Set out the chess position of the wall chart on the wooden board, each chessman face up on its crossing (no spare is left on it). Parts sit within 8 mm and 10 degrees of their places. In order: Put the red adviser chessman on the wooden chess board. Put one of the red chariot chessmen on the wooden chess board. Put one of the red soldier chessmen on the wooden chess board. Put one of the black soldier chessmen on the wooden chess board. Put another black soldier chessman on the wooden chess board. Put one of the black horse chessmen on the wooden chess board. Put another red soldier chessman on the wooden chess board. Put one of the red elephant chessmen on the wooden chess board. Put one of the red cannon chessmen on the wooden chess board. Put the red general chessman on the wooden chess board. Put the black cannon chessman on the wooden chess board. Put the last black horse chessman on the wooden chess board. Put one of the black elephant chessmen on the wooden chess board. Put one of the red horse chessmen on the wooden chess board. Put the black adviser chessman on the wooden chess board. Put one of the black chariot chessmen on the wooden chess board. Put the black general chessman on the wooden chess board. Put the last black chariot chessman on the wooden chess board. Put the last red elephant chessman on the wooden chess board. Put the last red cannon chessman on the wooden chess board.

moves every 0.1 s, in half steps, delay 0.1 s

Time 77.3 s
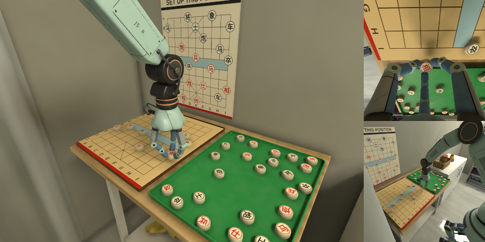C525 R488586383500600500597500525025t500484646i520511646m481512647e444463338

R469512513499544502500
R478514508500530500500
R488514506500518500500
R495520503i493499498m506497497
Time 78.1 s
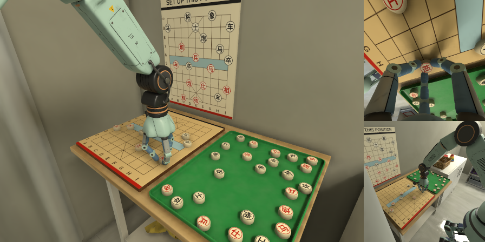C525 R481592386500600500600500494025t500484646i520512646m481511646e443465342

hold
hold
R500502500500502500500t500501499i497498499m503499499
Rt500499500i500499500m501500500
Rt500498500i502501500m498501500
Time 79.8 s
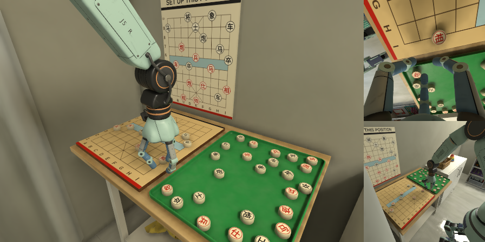C525 R485586367500600501599500511040t500472646i524514646m476514647e442457331

R508512455498488499500
R505508478
hold
hold
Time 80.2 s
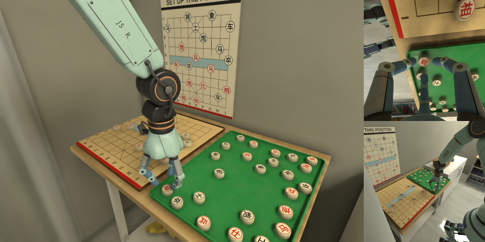C525 R487589356500600501598500520040t500472646i524514646m476514647e443456328

hold
R499510502
R499520502
R500524503
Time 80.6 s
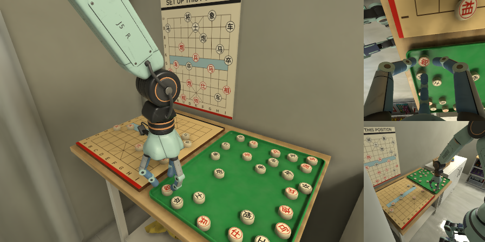C525 R486590356500600500598500520040t500472646i524514646m476514647e443457328

R500522500
R500516500
R500512500
R500506500
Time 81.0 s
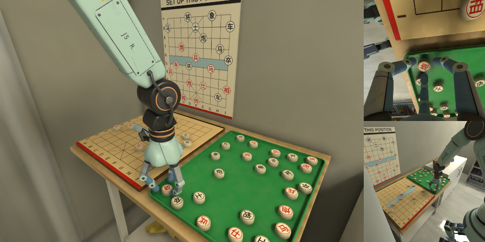C525 R486594356500600500598500520040t500472646i524514646m476514647e446459330

R500502500
hold
hold
R501502498t500505500i496497500m505497500
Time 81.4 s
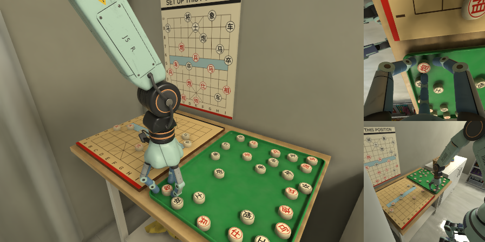C525 R486595356500600500598500520040t500472646i524514646m476514647e446459330

hold
Rm505497500
R498500499t500505500i496497500m505497500
Ri496498500m505497500
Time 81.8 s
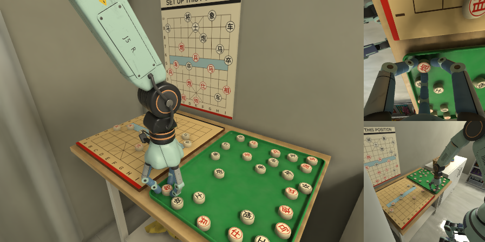C525 R487595356500600500598500520030t500477646i520512646m481511647e447460330

Rt500505500i496498500m505497499
Rt500502499i497498499m504498498
Rt500504498i494497497m507496496
R500494500
R500486500m506496497
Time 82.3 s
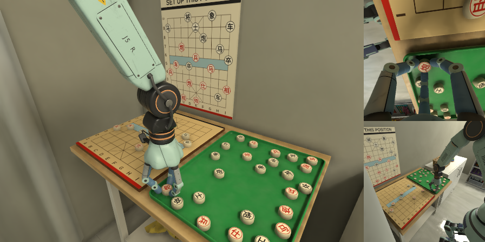C525 R486595356500600500598500520026t500479647i519511647m482510647e446460330

R501474498
R501470498
R500478500
R499492502499500502500
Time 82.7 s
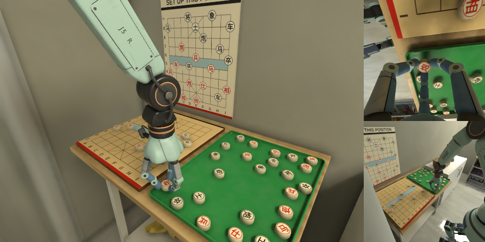C525 R487590356500600500598500520026t500479647i519510646m483510647e444457328

hold
hold
R497494503500494500500
R494488508500486500500
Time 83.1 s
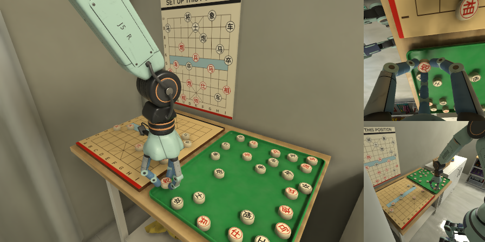C525 R486589356500600500598500520026t500479647i519510646m483510647e443457328

R490484515500474500500
R487486523500464500500
R482488529500454500500
R478490534500446500500
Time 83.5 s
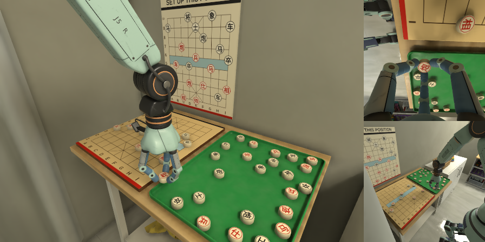C525 R484586359500600500593500538026t500479647i519510646m483510647e441455328

R477492535502442501500
R477494535502440501500
R476496537500440500500
R474498538500438500500
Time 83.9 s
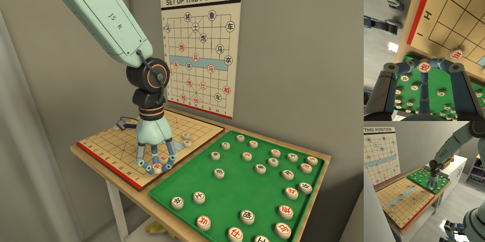C525 R480585366500600500568500573026t500479647i519510646m483510647e438455330

R476500537502440501500
R476500537502440501500
R476500537501438498500
R476500537501440498500
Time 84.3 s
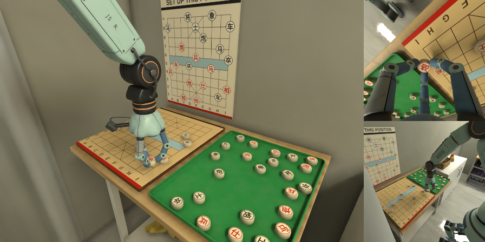C525 R474584375499600500528500596026t500479647i519510646m483510647e436456333

R474500538502438501500
R476500537502438501500
R476500537500440500500
R476500537500440500500
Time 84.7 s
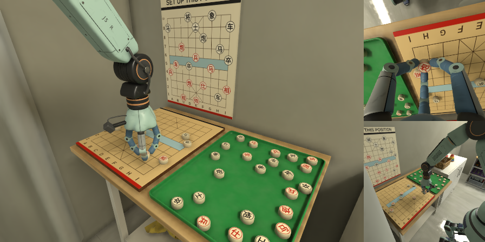C525 R469584383500600500481500598026t500479647i519510646m483510647e434457336

R476500537500440500500
R476500537500438500500
R476500537502438501500
R476500537502440501500
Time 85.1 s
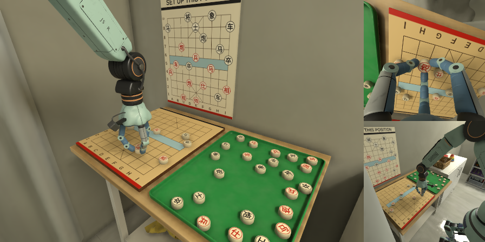C525 R463584391500600499439500579026t500479647i519510646m483510647e433459340

R474500538501438498500
R474500538501438498500
R476500537502440501500
R476500537502440501500i495497498m505497498
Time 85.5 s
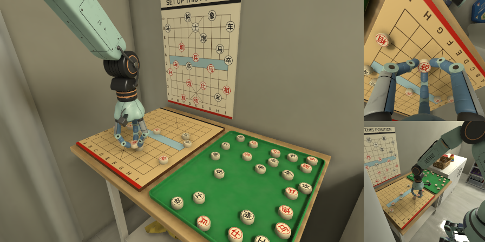C525 R458584400501600500410500543026t500479647i519510646m483510647e431461344

R476500537500438500500
R476502537500438500500
R476504537500438500500
R476504537503440500500
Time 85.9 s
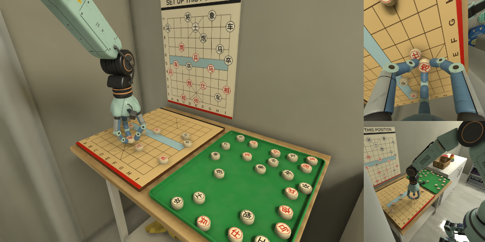C525 R452584408500600500400500498026t500479647i519510646m482510647e429463348

R476506537503442500500
R478510534500446500500
R481512531500450500500
R484512523500460500500
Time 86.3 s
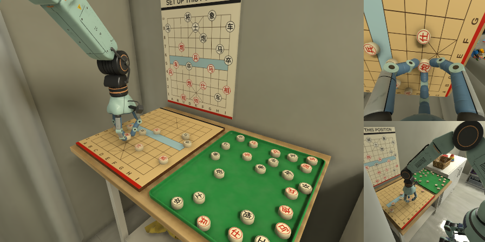C525 R447586416500600500411500455026t500479647i519510646m482510647e427467353

R489512517502472501500
R494514511502482501500
R496520505
R499524502
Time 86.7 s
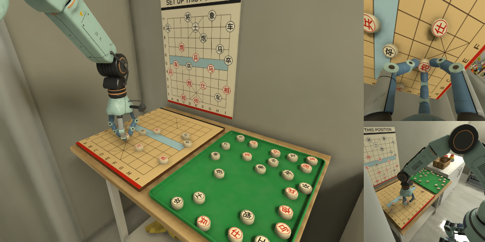C525 R445589420500600500424500435026t500479647i519510646m482510647e427470356

R500522500
R501516498
hold
hold
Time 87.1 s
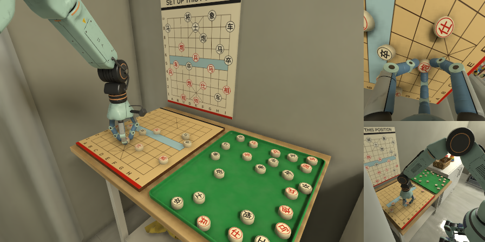C525 R445593420500600500424500435026t500479646i519510646m482510647e427472358

R500502500498500499500i497498498m504497498
Rt500501500i499499500m501499500
R500500500t500499500i501501500m499501500
Rt500497500i503502500m497502500
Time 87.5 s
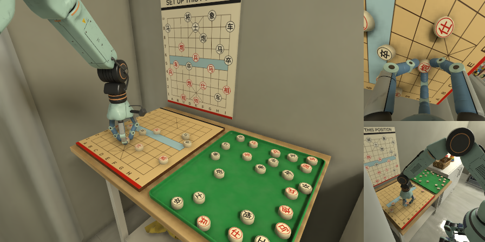C525 R445593420500600500424500435026t500479647i519510646m482510647e427472358

R501496498t500495500i504503500m496503500
R501490498t500487500i511506500m488507500
R500482500t500489500i509505500m490506500
R500476500
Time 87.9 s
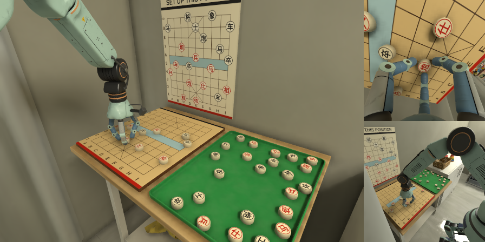C525 R445592420500600500424500435043t500470647i526515647m475515647e427472357

R508480496500502500500t500498500
R519486492500506500500
R536484488500512500500
R551478485500516500500
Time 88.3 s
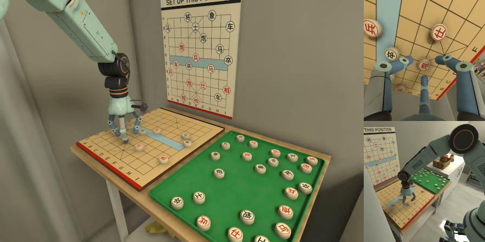C525 R448588419500600500422500437053t500465647i530517646m470518647e427469355

R567472477500522500500
R578468473500524500500
R585464471500526500500
R585466471500528500500
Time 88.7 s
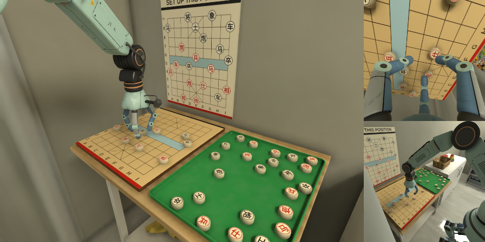C525 R463581413500600500413500451053t500465647i530517646m470518647e432467351

R588466471500530500500
R586466469498528499500
R588466468498528499500
R589468469500528500500
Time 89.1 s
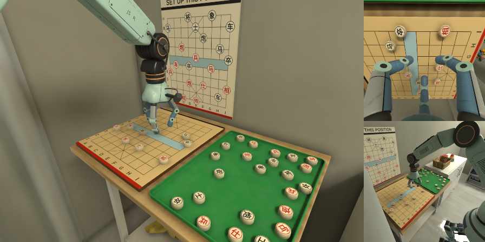C525 R482573407500600500404500471053t500465647i530517646m470518647e439466346

R589470469500528500500
R588472471498528499500
R588472471498528499500
R586474469500528500500
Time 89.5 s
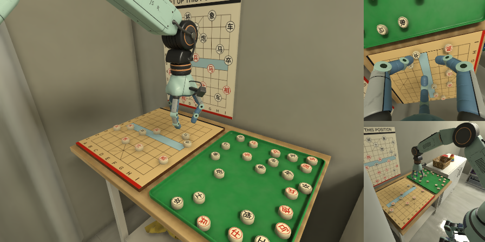C525 R501567400500600500400500492053t500465647i530517646m470518647e446468342

R589474469500530500500
R588478471498528499500
R584480472500526497500
R579482471501526498500
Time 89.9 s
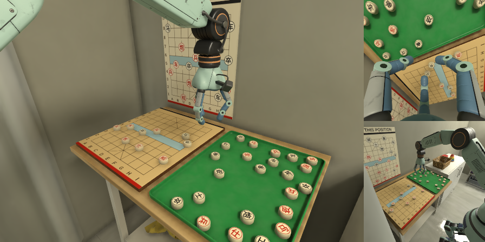C525 R520561393500600500401500514053t500465647i530517646m470518647e455473340

R570486474500524500500
R559492478500520500500
R543496485498514499500
R525498492498508499500
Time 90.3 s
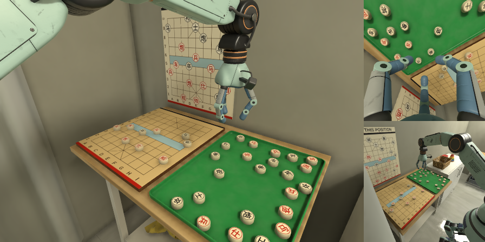C525 R535558387500600500405500531053t500465647i530517646m470518647e464480339

R513498497
hold
hold
hold
R496506492
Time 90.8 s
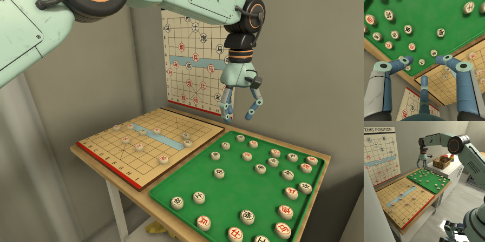C525 R537558387500600500406500533053t500465647i530517646m470518647e466483339

R491514482
R485524467
R480534455
R475544444500502500500
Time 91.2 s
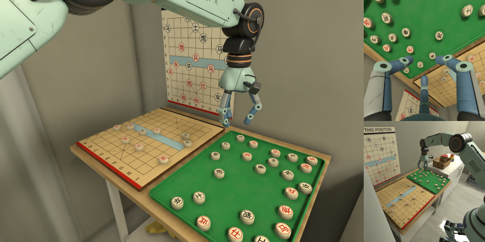C525 R535561383500600500405500533053t500465647i530517646m470518647e464479337

R472552439
R474554440500502500500
R476552447
R481548457
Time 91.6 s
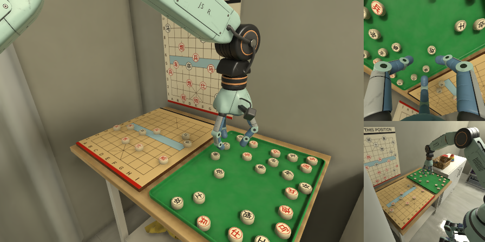C525 R530572370500600500406500534053t500465647i530517646m470518647e461472332

R487540469
R494528482500500500500
R496518492
R498508496
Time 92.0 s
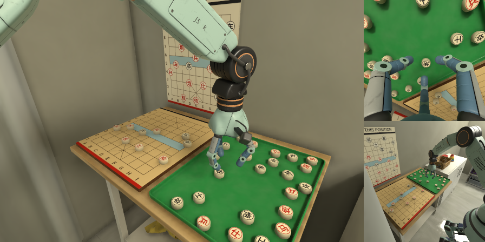C525 R527581363500600500406500534053t500465647i530517646m470518647e461471330

hold
hold
hold
B504499500
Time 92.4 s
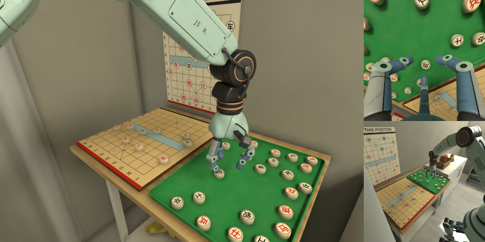C525 R526582362500600500406500534053t500465647i530517646m470518647e461471330

B515497500
B530495500
B544493500
R503504505 B553491500
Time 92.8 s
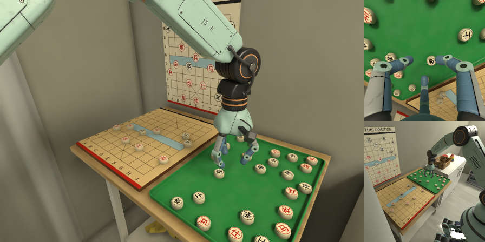C525 R532582369500600500406500534053t500465647i530517646m470518647e466471335

B554490500
B549491500
B539493499
B525496499
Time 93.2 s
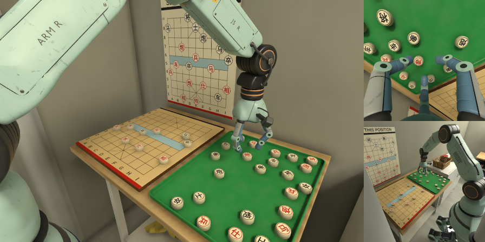C525 R548582386500600500406500534053t500465647i530517646m470518647e481471352

hold
hold
hold
hold
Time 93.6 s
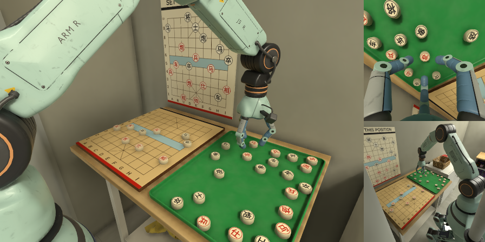C525 R550582389500600500406500534053t500465647i530517646m470518647e486471357

hold
hold
hold
R500512500
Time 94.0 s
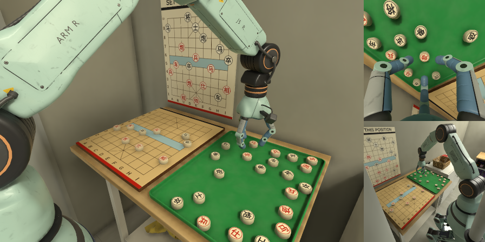C525 R550582389500600500406500534053t500465647i530517646m470518647e485471357

R499526502
R499530502
R499528502
R500518500
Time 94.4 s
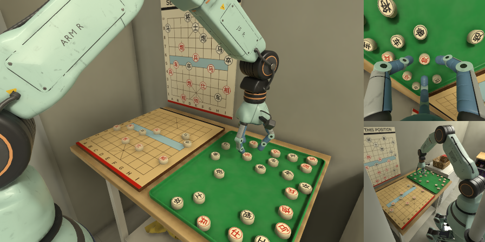C525 R550587389500600500406500534053t500465647i530517646m470518647e487473358

R500506500
hold
hold
R500510503t500505500i496498500m505497500
R500522503
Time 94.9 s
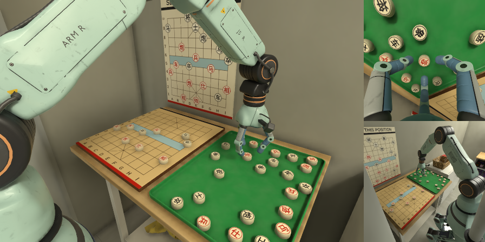C525 R550589389500600500406500534053t500465647i530517646m470518647e487474358

R499526502t500505500i496498500m505497500
R500524500t500505500i496498500m505497500
R500518500t500505500i496498500m505497500
R500512500t500505500i496498500m505497500
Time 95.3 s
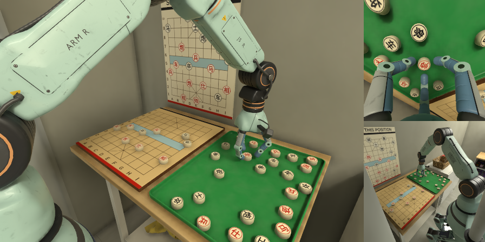C525 R550594389500600500406500534042t500471647i526515646m475514647e489477359

R500508500t500505500i496498500m505497500
Rt500505500i496498500m505497500
Rt500505500i496498500m505497499
Rt500505500i496498500m505497499
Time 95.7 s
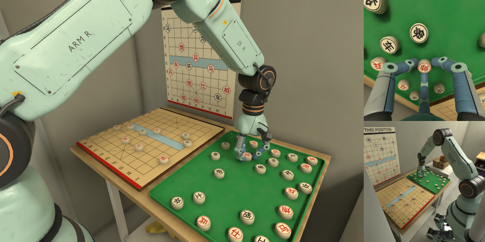C525 R550595389500600500406500534030t500478647i521512646m481511647e490478360

Rt500501500i499500500m502499499
R500498500t500504498i495497498m506496497
R500494500i494496497m507496497
R500486500m506496497
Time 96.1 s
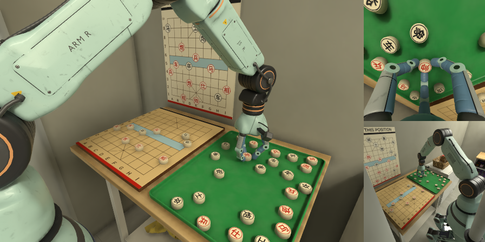C525 R550595389500600500406500534027t500480647i520512647m483510647e490477359

R498474499t500504498i495497498
R498468499m505497498
R500478500t500505498
hold
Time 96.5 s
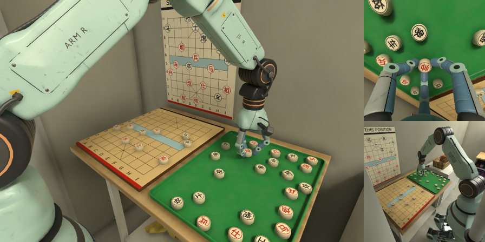C525 R550590389500600500406500534026t500480647i520511646m483510646e488475358

hold
R489492501500502500500
R473486502500506500500
R451484504500510500500
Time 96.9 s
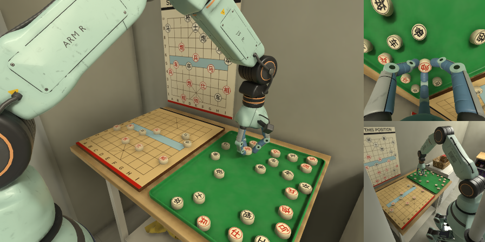C525 R549589389500600500406500535026t500480647i520511646m483510647e487474358

R431486506499512502500
R413488507499514502500
R398490508500518500500
R387490510500520500500
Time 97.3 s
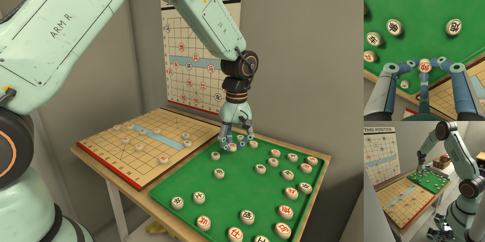C525 R535586391500600500410500543026t500480647i520511646m483510647e478466358

R383492509499520502500
R383496509500520503500
R386500508500520503500
R386500508499520502500
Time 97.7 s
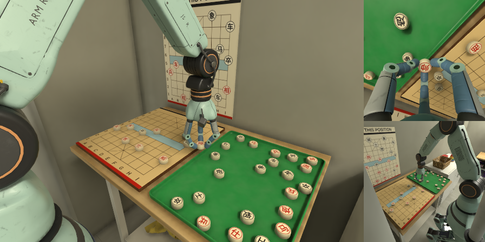C525 R510584393500600500417500556026t500480647i520511646m483510647e465456357

R380500509499520502500
R380500509500520503500
R383500509502520501500
R384502510500520500500
